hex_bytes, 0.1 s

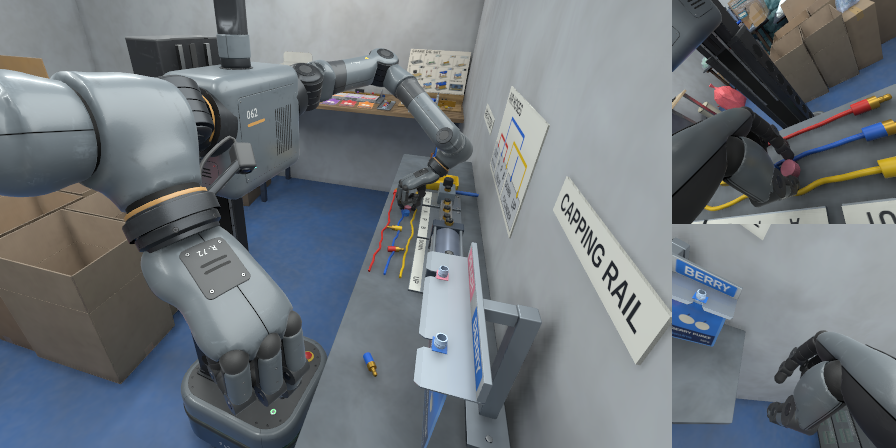R -58 267 189, -1 100 0, 74 1 -67, 13, tips 17 26 123, 25 67 125, 6 44 75, -13 40 67. L 239 491 941, -1 100 0, 100 1 6, 8, tips 16 -29 124, 25 -64 125, 6 -44 75, -13 -40 67. Base. Camera 1358, 2 51 86, 100 -3 0

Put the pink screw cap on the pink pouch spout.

800800800800800800DD5800800800800800800800800800800800800800800800800800800FFF8008008007FF80F801800800800800800800800800800
